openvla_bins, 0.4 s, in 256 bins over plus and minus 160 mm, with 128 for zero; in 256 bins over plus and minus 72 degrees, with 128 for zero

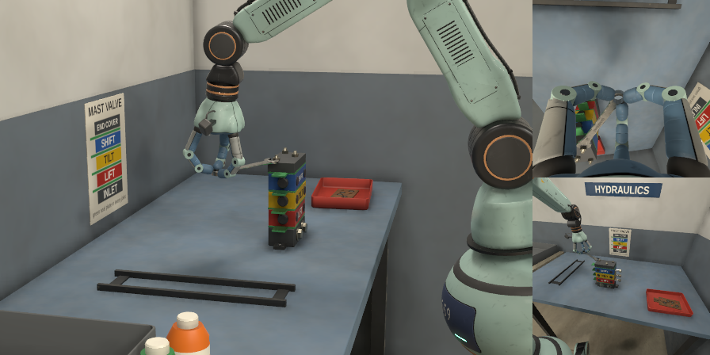R -97 -5 1532, -10 94 32, -72 -29 63, 13, tips 0 -18 132, 11 5 129, -11 8 131. Base. Camera 505, 0 -98 -22

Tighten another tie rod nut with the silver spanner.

131 127 133 128 128 128 1 128 128 128 128 129 129 128 128 128 128 128 128
